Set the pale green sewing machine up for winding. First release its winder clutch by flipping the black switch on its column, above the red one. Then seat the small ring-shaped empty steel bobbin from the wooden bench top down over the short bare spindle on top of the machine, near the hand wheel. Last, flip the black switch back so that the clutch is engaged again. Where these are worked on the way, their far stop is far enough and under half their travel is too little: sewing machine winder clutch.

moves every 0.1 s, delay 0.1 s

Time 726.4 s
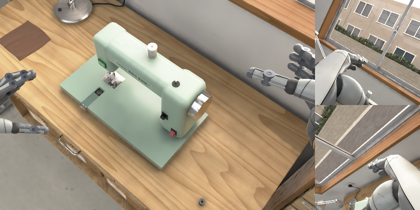C561 R548604327437518575577530557096t515488623i521606624m504606625r487607622l472604602e603636261 L440649336591519536526540412096t515512623i521394624m504394625r487393622l472396602e419682241

hold
Lm500502500
Li498500500m500519499r500511501l500502501
Li496500500m500544485r500542494l502524507
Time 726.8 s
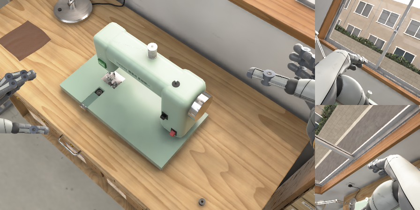C561 R548604327437518575577530557096t515488623i521606624m504606625r487607622l472604602e603636261 L440649336591519536526540412096t515512623i521394624m504396625r487393622l472396602e419682241

Li495500500m502555462r502563467l506554496
Lm502540457r503550448l507561468
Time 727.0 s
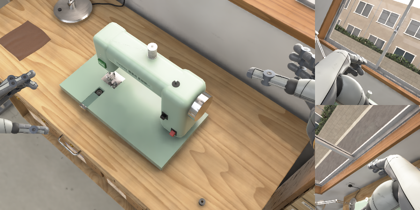C561 R548604327437518575577530557096t515488623i521606624m504606625r487607622l472604602e603636261 L440649336591519536526540412091t515512623i519395624m504417622r487410622l472403606e419682241

Li498500500m502517469l505538455
Ll501511465
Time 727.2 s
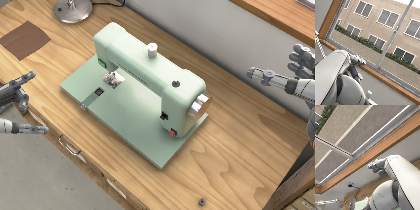C561 R548604327437518575577530557096t515488623i521606624m504606625r487607622l472604602e603636261 L440649335591519536526540412072t515512623i516396624m506455585r490460580l478459586e419682241

Lm500501494l500500486
Lm500500496r500500498l501500496
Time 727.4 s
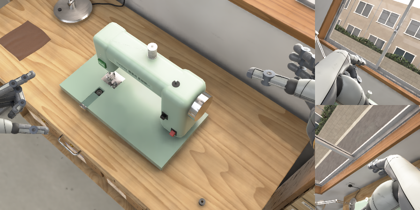C561 R548604327437518575577530557096t515488623i521606624m504606625r487607622l472604602e603636261 L440649335591519536526540412071t515512623i515395624m506456578r490460571l478462564e419682241

Rm500498500 Lr500499496l501499497
Ri498500500m500481499r500489501l500498501 Ll500499497
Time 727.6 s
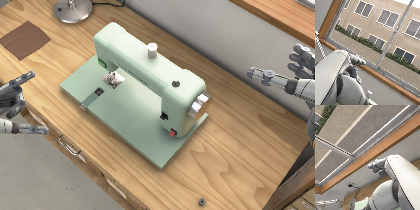C561 R548604327437518575577530557096t515488623i521606624m504606625r487607622l472604602e603636261 L440649336591519536526540412072t515512623i515395624m506456575r490460570l479462562e419682241

Ri496500500m500456485r500458494l502476507 Lr500500498
Ri495500500m502445462r502437467l506446496 Lr500500499
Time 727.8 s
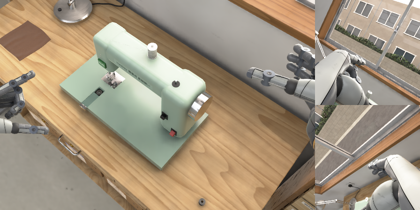C561 R548604327437518575577530557096t515488623i521606624m504601625r487604622l472604603e603636261 L440649336591519536526540412072t515512623i515395624m506456575r490460567l479461560e419682241

Rm502460456r503450448l507439468
Ri498500500l505462455
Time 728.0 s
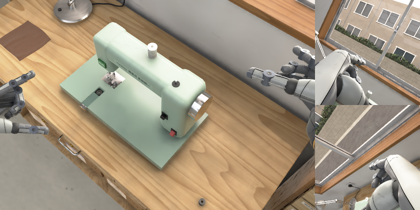C561 R548604327437518575577530557080t515488623i517606624m504561609r488562613l474576609e603636261 L440649336591519536526540412072t515512623i515394624m506456575r490460567l479461560e419682241

Rl501489465
Rm500499494l500500486
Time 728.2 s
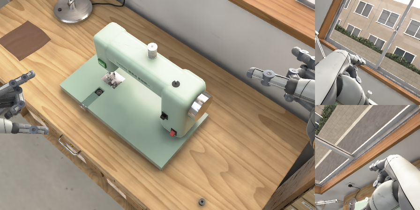C561 R548604327437518575577530557071t515488623i516605624m506544580r490540572l479537570e603636261 L440649336591519536526540412072t515512623i515394624m506456575r490460566l479461560e419682241

Rm500500495r500501495l501500495
R500502500l501501497 L500502500
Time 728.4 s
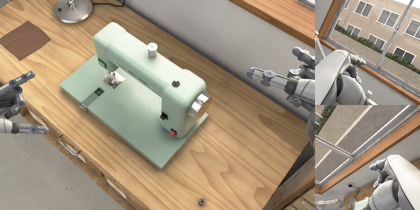C561 R548604327437518575577530557071t515488623i515605624m506543578r490539571l478538563e603636261 L440649336591519536526540412072t515512623i515394624m506456575r490460566l479461560e419682241

R500507500l500501497e500507500 L500506500e500506500
R500513500l500501499e500513501 L500513500e500514500
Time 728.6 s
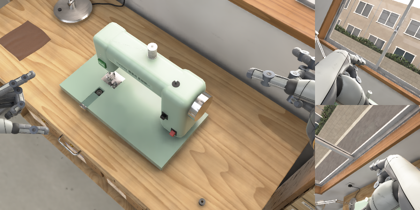C561 R548604327437518575577530557072t515488623i515605624m506544574r490540567l479538560e603636260 L440650335591520536526541412072t515512623i515394624m506456575r490460566l479461560e420682241

R500518500e500518501 L500519500e500520500
R500523500e500523499 L500523500e501522500
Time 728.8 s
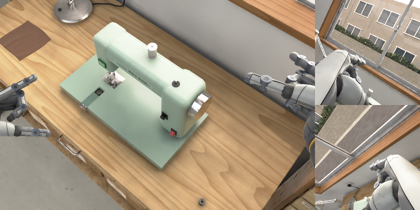C561 R548608327437518575577530557072t515488623i515605624m506544574r490540566l479539560e603639261 L440654335591520536526540412072t515512623i515394624m506456575r490460566l479461560e420685241

R500526500e500526497 L500526500e502522499
R500524500e500524498 L500524500e501521499
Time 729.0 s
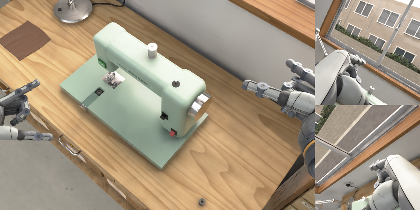C561 R548613327437518575577530557072t515488623i515605624m506544574r490541566l479539560e603644260 L440659335591519536526540412072t515512623i515394624m506456575r490460566l479461560e420690241

R500522500e500521499 L500522500e500521500
R500520500e500520500 L500520500e500521500
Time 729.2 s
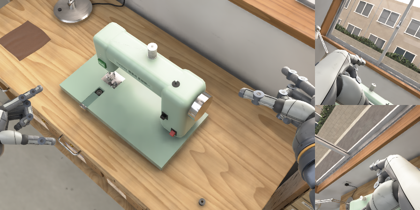C561 R548618327437518575576530557072t515488623i515605624m506544574r490541566l479539560e603649260 L440664335591519536526540412072t515512623i515394624m506456575r490460566l479461560e420694240

R500521500e500521500 L500521500e500521500
R501521500e500521500 L500521500e500520500
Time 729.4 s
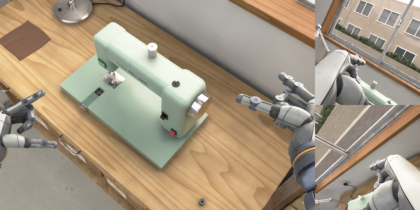C561 R548622327437518575576530557072t515488623i515605624m506544574r490541566l479539560e603653260 L440667335591519536526540412072t515512623i515394624m506456575r490460566l479461560e420699240

R501519500e500520500 L500519500e499520500
R500521500e500521500 L500521500e500521500
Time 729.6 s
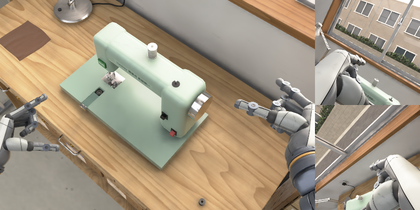C561 R548627327437518575577530557072t515488623i515605624m506544574r490541566l479539560e603658260 L440673335591519536526541412072t515512623i515394624m506456575r490460566l479461560e420703240

R500521500e500520500 L500520500e500521500
R500520500e500520500 L500520500e500520500
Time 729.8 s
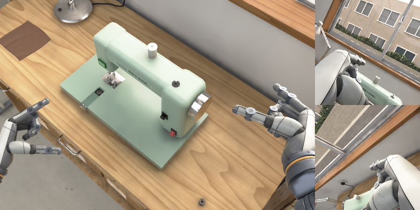C561 R548632327437518575577530557072t515488623i515605624m506544574r490541566l479539560e603662260 L440678335591519536526540412072t515512623i515394624m506456575r490460566l479461560e420708240

R500519500e500519500 L500519500e499520500
R500521500e500521500 L500521500e500521500
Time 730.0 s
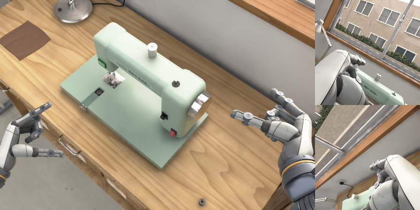C561 R548635327437518575577530557072t515488623i515606624m506544574r490541566l479539560e603667260 L440681335591519536526540412072t515512623i515394624m506456575r490460566l479461560e420712240

R500520500e500520501 L500520500e499521501
R500515500e500516503 L500515500e497520502
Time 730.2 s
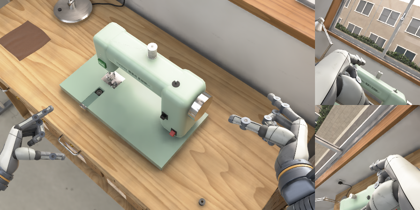C561 R548641327437518575577530557072t515488623i515606624m506544574r490541566l479539560e603671260 L440686335591519536526540412072t515512623i515394624m506456575r490460566l479461560e420717240

R500508500e500508502 L500508500e498512502
L500502500
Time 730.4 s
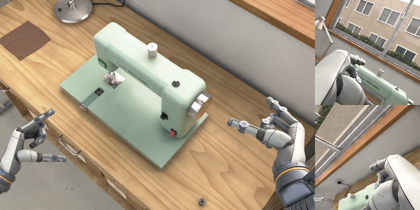C561 R548643327437518575577530557072t515488623i515606624m506544574r490541566l479539560e603675260 L440689335591519536526540412072t515512623i515394624m506456575r490460566l479461560e420721241

R500500500
hold
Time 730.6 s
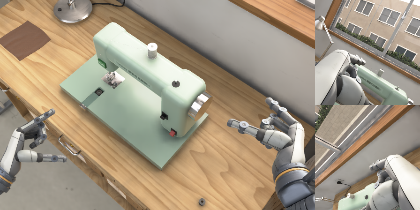C561 R548643327437518575577530557072t515488623i515606624m506544574r490541566l479539560e603676261 L440689335591519536526540412072t515512623i515394624m506456575r490460566l479461560e419722241

hold
hold
L508506504498498501500t500490502i500510502
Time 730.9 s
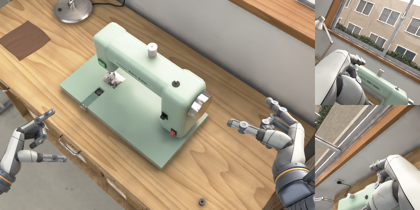C561 R548643327437518575577530557072t515488623i515606624m506544574r490541566l479539560e603675261 L440689335591519536526541412072t515512623i515394624m506456575r490460566l479461560e420722241

L517513509495496501500t500488501i500511501
L523517512493495502500t500487501i500514501
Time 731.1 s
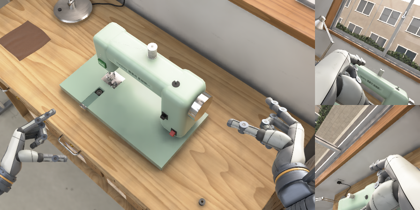C561 R548643327437518575577530557072t515488623i515606624m506544574r490541566l479539560e603676261 L441690336591520536526540412068t515510624i515397625m506456575r490460566l479461560e420722241

L526518514493495502500t500489500i500511500
L527519514493494502500t500489500i500512500
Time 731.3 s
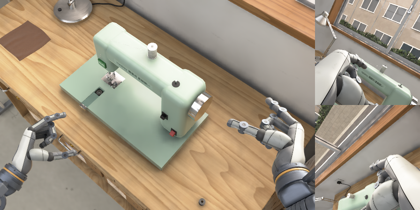C561 R548644327437518575577530557072t515488623i515606624m506544574r490541566l479539560e603676261 L446694339589524538529535411054t515500625i515407625m506456575r490460566l479461560e421723240

L527520514492494503500t500489500i500511500
L527520514492494503500t500490500i500512500
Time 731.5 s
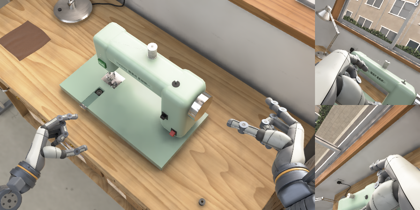C561 R548644327437518575577530557072t515488623i515606624m506544574r490541566l479539560e603676261 L452698342587527541532531411043t515494625i515415626m506456575r490460566l479461560e424724241

L528520515492493502500t500490500i500511500
L528520515492493502500t500491500i500505500
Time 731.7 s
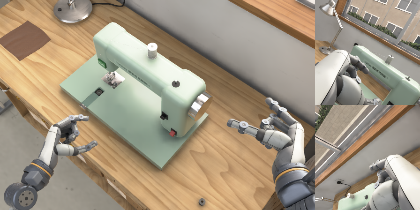C561 R548644327437518575577530557072t515488623i515606624m506544574r490541566l479539560e603676261 L458703345585531543535526410033t515487625i515422626m506456575r490460566l479461560e427725242

L528520515492494503500t500500499e521503510
L526520514492494503500t500494499i500510498m500500499r500500499l500500499e513500510
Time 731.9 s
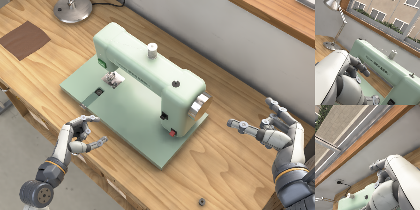C561 R548644327437518575577530557072t515488623i515606624m506544574r490541566l479539560e603676261 L463706348583534545539523411026t515483625i516427626m506456575r490460566l479461560e434727244

L527521515492494503500t500497500i500503500m500500499l501500500e513500511
L527519515492494503500m501500500e515499512
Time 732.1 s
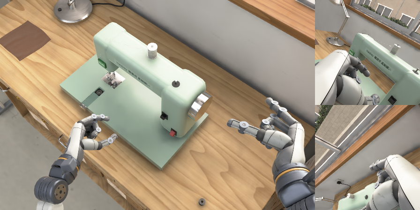C561 R548644327437518575577530557072t515488623i515606624m506544574r490541566l479539560e603676260 L470712351580540546543517411023t515481624i516429625m506456574r490460566l479461559e436727246

L528519515492494503500t500494499i500505499m501500500e516498514
L528520515492493503500t500499500i500499500m500500501e516497515
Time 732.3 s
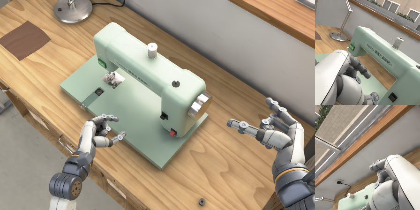C561 R548644327437518575577530557072t515488623i515606624m506544574r490541566l479539560e603676261 L476716355577544547546513412019t515478624i516431625m506457574r490460566l479461559e440726249

L527521515492493502500e516496515
L527520515492494502500e517494517
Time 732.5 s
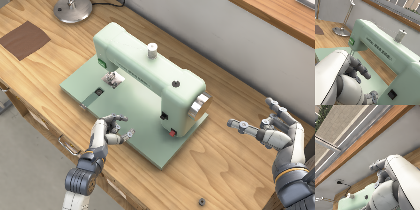C561 R548644327437518575577530557072t515488623i515606624m506544574r490541566l479539560e603676261 L480719357574547547549510413015t515475624i516434625m507457574r490460566l479461559e443726252

L526519514492494503500i499498500e515493517
L523516511494495502500e512493516
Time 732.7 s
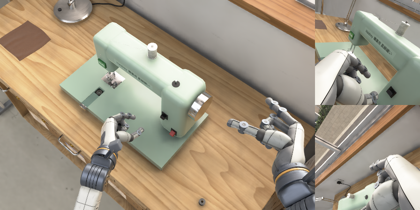C561 R548644327437518575577530557072t515488623i515606624m506544574r490541566l479539560e603676261 L488725361571552548554504416018t515476624i516430625m506457575r490460566l479461559e447724256

L517512509496496502500e507494513
L508506505497498501500
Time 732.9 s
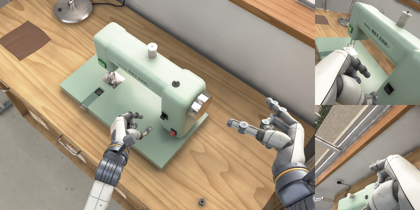C561 R548644327437518575577530557072t515488623i515606624m506544574r490541566l479539560e603676261 L492728363568555548557502418018t515476624i515430625m506457575r490460566l479461559e449723260

hold
hold
